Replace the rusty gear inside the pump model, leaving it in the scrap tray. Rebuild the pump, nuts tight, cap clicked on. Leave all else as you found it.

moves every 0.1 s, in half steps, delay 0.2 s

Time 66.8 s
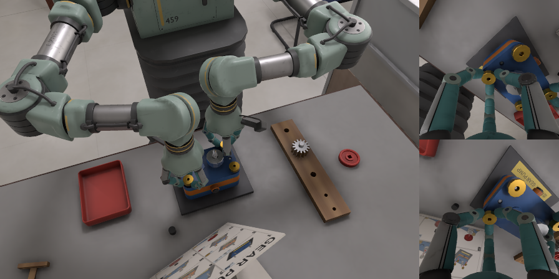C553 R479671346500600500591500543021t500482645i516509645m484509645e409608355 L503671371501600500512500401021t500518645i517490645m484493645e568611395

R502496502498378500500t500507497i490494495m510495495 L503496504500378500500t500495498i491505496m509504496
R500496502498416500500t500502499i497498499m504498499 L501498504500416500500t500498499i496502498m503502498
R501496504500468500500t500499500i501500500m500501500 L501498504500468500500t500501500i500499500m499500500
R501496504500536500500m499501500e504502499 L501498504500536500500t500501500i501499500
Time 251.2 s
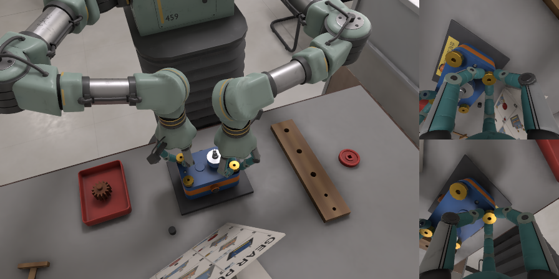C553 R475671362500600499454501589020t500482645i517509645m484508645e407593355 L508671355500600500597500475020t500518645i516492645m484491645e566607394

R498496502500532500500t500499500i500501500m499500500 L500496502500532500500t500501500i501500500m500499500
R499498504500464500500 L500496502500464500500i501500500m499500500
R501498504500412500500 L500498502500412500500
R501498504500380500500 L500498502500380500500
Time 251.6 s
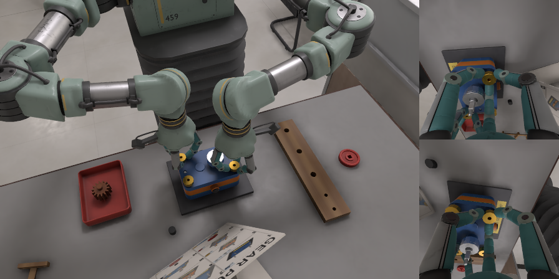C553 R475670362500600499509501600023t500481645i518509645m483509645e406598355 L508671355500600499569500428022t500519645i517491645m483491645e567603394

R500496502500378500500t500499501i501500501m501502501 L500498502500378500500t500502502i500497501m499499501
R500496502500416500500t500503499i495496498m506498498e506476501 L500498502500416500500t500497499i493502498m506503498
R500498502500468500500t500509496i488492494m513494494 L500498502500468500500t500491496i486506494m513507494
R500498502500536500500t500513494i483490491m517491490 L500498502500536500500t500487494i482509491m517510491
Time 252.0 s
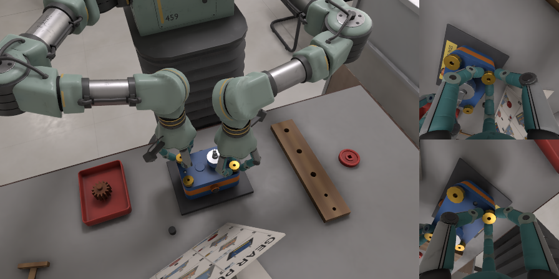C553 R474670362500600500448500585025t500479645i518511645m482509645e407593355 L508671355500600499599500483025t500520645i518491646m482490646e566607395

R500496502500590500500t500507497i490494495m511495495 L500496502500588500500t500493497i488505494m510506495
R500496502500620500500m510495495 L500496502500620500500m510505495
R500496502500622500500t500505498i492496497m507496497 L500496502500622500500t500496498i492504496m508503496
R500496502500584500500t500502499i497499499m503499499 L500496502500584500500t500498499i497502499m503501499
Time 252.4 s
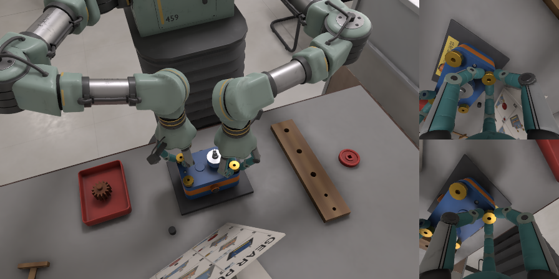C553 R474671362500600500455500589020t500481645i516509645m485508645e407593355 L508671355500600500597500475020t500518645i516492645m483492645e566607394

R500496502500532500500t500499500i501500500m499500500 L500496502498532500500t500501500i501500500m500499500
R500498502498464500500 L500496502498464500500t500501500i501500500m499499500
R500498502498412500500 L500498502500412500500
R501498504498380500500e508464501 L500498502500380502500
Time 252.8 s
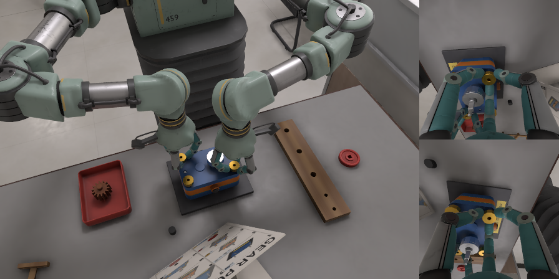C553 R474670362500600500509500600023t500480645i517509646m484509645e406598355 L508671355500600500569500428023t500519645i517491646m482491645e566603394

R500496502500378500500t500501501i502502501m499503501 L500498502500378502500t500499502i500498501m498498501
R500498502500416500500 L501498504500416500500t500498500i494502498m505502499
R500498502500468500500t500501500i497499499m503500499 L501498504500468500500t500492497i487506494m512506495
R501498504500536500500t500507497i488494495m511494495 L498498502500536500500t500488493i481510489m518510490
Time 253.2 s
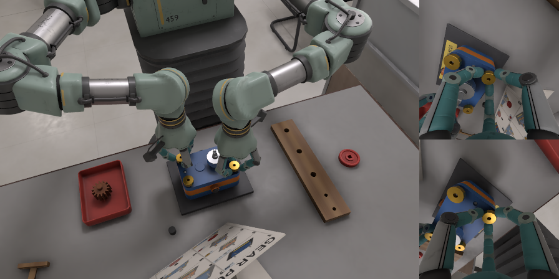C553 R474671362500600499448501585025t500480645i519510646m482509646e407592355 L508671354500600499599500483025t500520646i519491646m481490646e567607395

R501498504500588500500t500512494i482490491m518490491 L498496502500588500500t500493496i489505494m510506495
R500496502500620500500t500510495i485492493m514491493 L500496502500620500500i490505495
R500496502500622500500t500508497i489495495m509494495 L500496502498622500500t500495498i492504497m508504497
R500496502500584500500t500502500i496499499m503498499 L500496502498584500500t500498499i497501499m503501499
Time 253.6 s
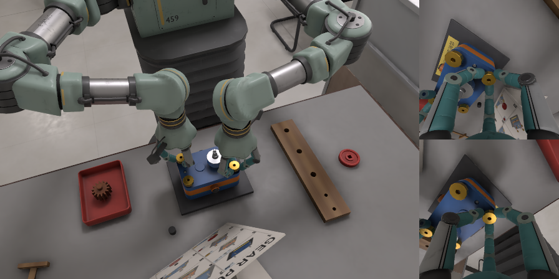C553 R475671362500600499454501589021t500481645i517508645m485509645e407593355 L508671355500600500597500476020t500518645i516492645m484491645e566607394

R500496502500532500500t500499500i501501500m499501500 L500496502500532500500t500501500i501500500m500499500
R500496502500464500500t500499500m499501500 L500496502500464500500i501500500m499499500
R500498502500412500500 L500496502500412500500
R501498504500380500500 L501498504500380500500
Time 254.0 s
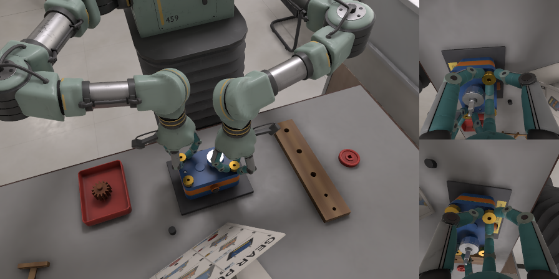C553 R475671362500600500509500600023t500480646i518509646m484510646e406597355 L508671355499600499569500428023t500519645i517491646m483491645e566603394

R501498504498378500500t500502501i501502501m498501501 L501498504500378500500t500499501i500497501m499499501
R500496502498416500500t500503499i495498498m505497498 L500498502500416500500t500498499i494501498m505502498
R500498502500468500500t500509496i487493494m512493494 L500498502500468500500t500492496i487506494m512507494
R500498502500536500500t500511494i485491492m515491492e504502499 L500498502500536500500t500489495i484508492m515508493
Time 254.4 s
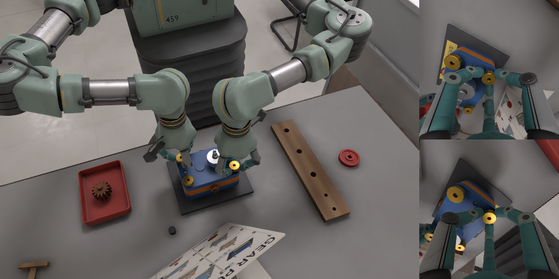C553 R475671362500600500448501585025t500480646i519510646m483510646e407593355 L508671355500600499599500483025t500520646i519491646m482490646e567607394

R500496502500590500500t500508496i489494495m511494495 L500498502500590500500t500493497i488506495m510506496
R500496502500620500500m510493495 L500496502500620500500i489506495
R500496502500622500500t500506497i491497496m508495496 L500496502500622500500t500495498i492505496m507503497
R500496502500584500500t500502499i497499499m503498499 L500496502498584500500t500498500i497502499m503501499
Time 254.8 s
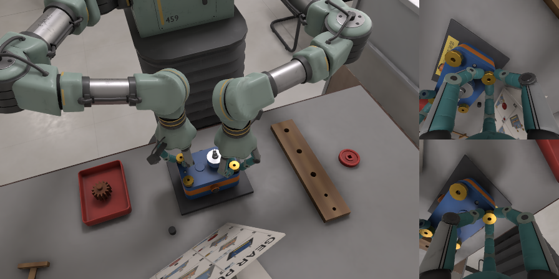C553 R474671362500600499455501589021t500482645i517508645m485510645e407593355 L508671355500600500597500475021t500518645i516491645m484492645e566606394

R501496504500532500500t500499500i501500500m499500500 L501498504498532500500t500501500i501500500m500499500
R501496504500464500500i501501500m499501500 L501498504500464500500m499499500e502518502
R501498504500412500500 L501498504500412500500
R500498502500380500500 L500498502500380500500
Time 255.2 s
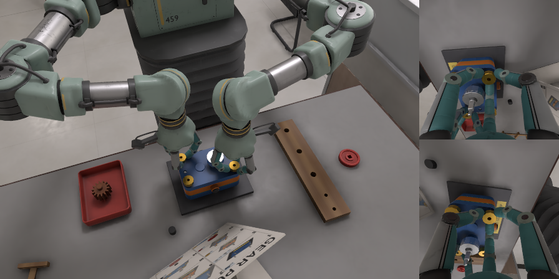C553 R474671362500600500509500600023t500481645i518508646m484510646e406597355 L508671355499600499569500428023t500519646i517490646m483492645e566602394

R500496502500378500500t500498501i498500501m498500501 L500496502500378500500t500501501m501500500
R500496502498416500500t500501500i497499499m502498499 L500498502500416500500t500496499i493503497m507503497
R500498502498468500500t500507497i490495495m510493495e506488499 L500498502500468500500t500491497i486507494m513507494
R500498502500536500500t500513494i484491491m517490491 L500498502500536500500t500489495i485508492m514508493
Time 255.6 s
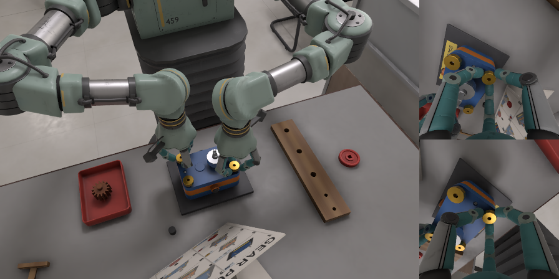C553 R474671362500600500448500585025t500480646i519510646m483511646e407593355 L508671355500600499599500483025t500520645i518491646m482490646e567607394

R500498502500588500500t500510496i486492493m514492493 L500498502500588500500t500493497i488505495m510506495
R500498502500620498500t500507497i489495495m510494495 L500498502500620500500i489506495
R500496502500622498500t500505498i492497496m507495496 L500496502500622500500t500495498i492505496m508503497
R500496502500584500500t500502499i497499499m502498499 L500496502500584500500t500498499i497502499m503501499
